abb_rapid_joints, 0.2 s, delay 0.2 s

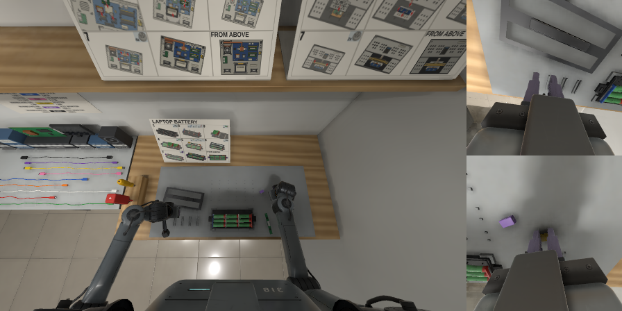R joints -15 -5 0 91 20 -76 -36, 325 -236 24, 0 0 -100, 26 -96 0, 16. L joints -25 28 -1 107 -66 -63 78, 230 305 75, 0 0 -100, 1 -100 0, 22. Torso joints 640. Base. Head 0 69. Camera 216 0 948, 36 0 -93, 0 -100 0
T_ROB_R: MoveAbsJ [-14.6,-5.2,-0.4,91.1,20.1,-75.5,-35.7], vmax, fine, tool0;
T_ROB_R: g_MoveTo 15.9;
T_ROB_L: MoveAbsJ [-24.7,27.6,-1.3,106.6,-66.4,-63.4,77.9], vmax, fine, tool0;
T_ROB_L: g_MoveTo 21.9;
Set_torso [640.4];
Set_base [0.0,0.0,0.0];
Set_head [0.1,68.8];

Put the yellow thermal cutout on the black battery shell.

T_ROB_R: MoveAbsJ [-15.4,-1.9,-1.7,92.7,9.6,-77.1,-23.2], vmax, fine, tool0;
T_ROB_R: g_MoveTo 0.0;
T_ROB_L: MoveAbsJ [-24.7,27.6,-1.2,106.7,-66.6,-63.3,78.0], vmax, fine, tool0;
Set_head [0.0,68.8];
